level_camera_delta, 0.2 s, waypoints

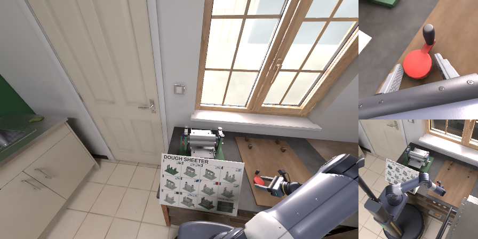R 505 768 350, -44 70 55, 79 1 62, 67. Base. Camera 798, 0 61 79, 100 0 0

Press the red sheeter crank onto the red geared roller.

R500500500 B500500500
